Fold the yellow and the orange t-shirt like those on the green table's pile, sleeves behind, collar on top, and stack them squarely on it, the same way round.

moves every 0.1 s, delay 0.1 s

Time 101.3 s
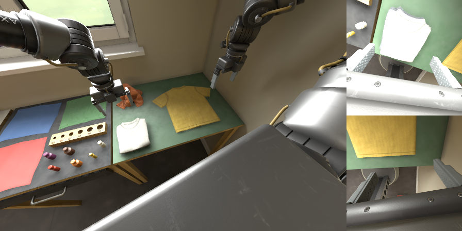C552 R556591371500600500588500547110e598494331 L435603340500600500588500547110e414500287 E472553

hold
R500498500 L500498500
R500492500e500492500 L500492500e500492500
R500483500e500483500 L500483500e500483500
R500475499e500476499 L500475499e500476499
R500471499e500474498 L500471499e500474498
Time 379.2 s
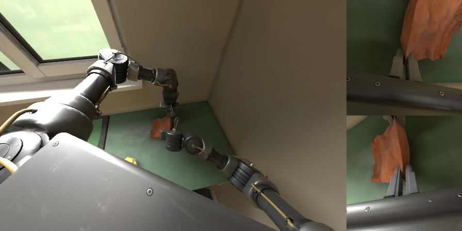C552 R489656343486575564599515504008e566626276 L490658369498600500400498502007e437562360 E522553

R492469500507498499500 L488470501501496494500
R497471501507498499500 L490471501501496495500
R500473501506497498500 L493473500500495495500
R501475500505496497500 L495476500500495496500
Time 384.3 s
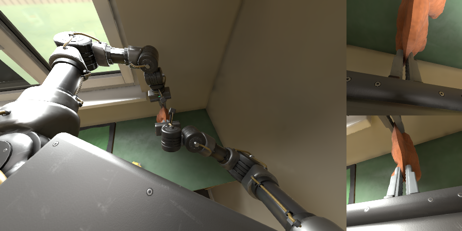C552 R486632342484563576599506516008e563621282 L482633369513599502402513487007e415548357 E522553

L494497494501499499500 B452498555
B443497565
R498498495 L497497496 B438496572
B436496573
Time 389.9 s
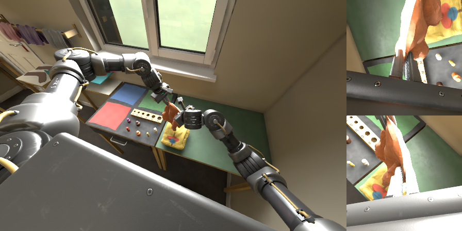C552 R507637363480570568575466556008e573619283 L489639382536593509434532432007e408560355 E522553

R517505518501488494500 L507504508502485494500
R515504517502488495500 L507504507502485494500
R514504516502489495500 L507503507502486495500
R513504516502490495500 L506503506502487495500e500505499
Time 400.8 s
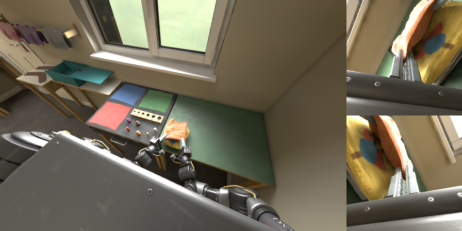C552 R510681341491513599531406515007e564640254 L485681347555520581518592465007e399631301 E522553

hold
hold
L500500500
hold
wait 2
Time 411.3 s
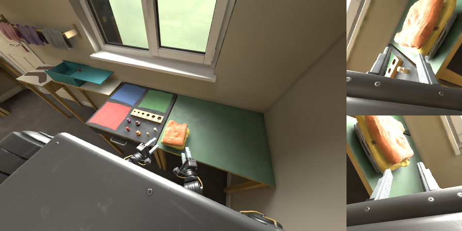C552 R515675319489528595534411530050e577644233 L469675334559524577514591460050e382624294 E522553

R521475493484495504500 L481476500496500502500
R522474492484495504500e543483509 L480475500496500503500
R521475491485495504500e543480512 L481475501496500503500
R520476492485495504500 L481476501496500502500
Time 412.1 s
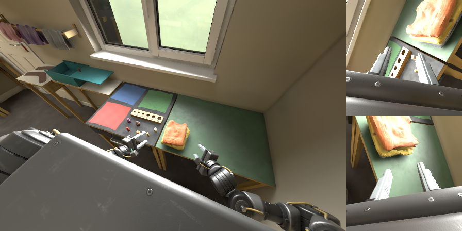C552 R530657314474560575535433565050e610629241 L455657334556536574508587451050e366604298 E522553

R511489496492497502500 L490488500498500501500
R507494497494498501500 L494493500
hold
hold
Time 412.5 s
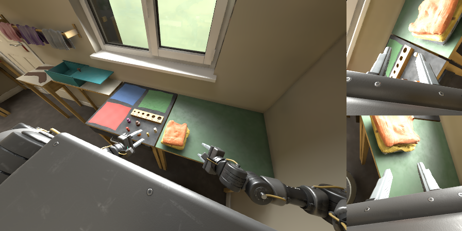C552 R534653312471566569535440572050e623612253 L451653334556539573507586449050e362598299 E522553

hold
hold
hold
hold
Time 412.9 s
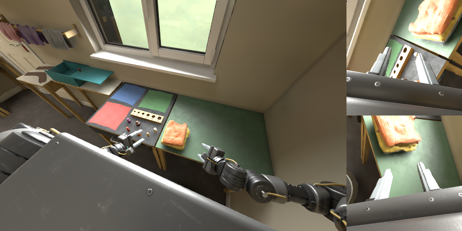C552 R534653312471567569535441573050e624610255 L451653334556538573507586449050e362598299 E522553

R500501501 L500500501
R500501501 L500500501
hold
hold
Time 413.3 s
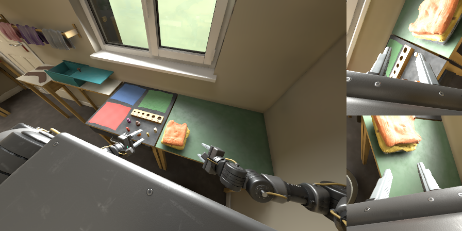C552 R534653312471567568535441573050e624610255 L451653334556538573508586449050e362598299 E522553

hold
hold
hold
hold
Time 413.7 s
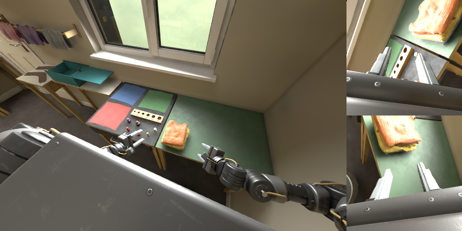C552 R534653313471567568535441573050e624610255 L451653334556538573507586449050e362598299 E522553

hold
hold
hold
hold
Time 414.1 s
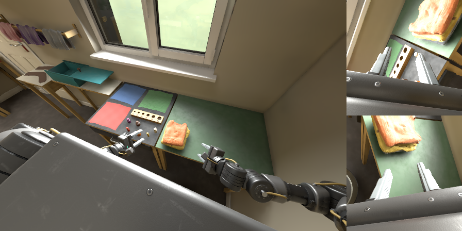C552 R534653313471567568535441573050e624610255 L451653334556538573507586449050e362598299 E522553

done
